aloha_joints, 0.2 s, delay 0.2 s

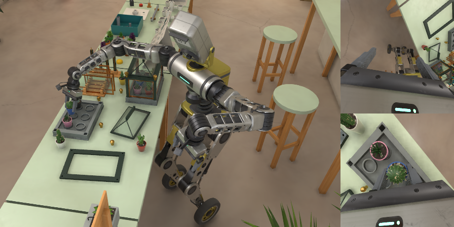R joints 82 65 -98 68 -82 55 -15, 541 -470 95, 33 10 -94, 27 -96 -1, 50. L joints -34 118 50 83 -54 100 -163, 420 375 382, 0 -26 -97, 0 -97 26, 110. Torso joints 396. Base. Camera 994 979 1315, -48 -58 -66, -79 61 4
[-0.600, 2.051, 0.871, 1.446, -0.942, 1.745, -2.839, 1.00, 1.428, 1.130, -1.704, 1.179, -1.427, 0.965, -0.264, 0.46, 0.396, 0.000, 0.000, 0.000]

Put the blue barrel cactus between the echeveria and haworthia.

[-0.600, 2.051, 0.871, 1.446, -0.942, 1.745, -2.839, 1.00, 1.400, 1.115, -1.706, 1.154, -1.425, 0.938, -0.267, 0.37, 0.396, 0.000, 0.000, 0.000]
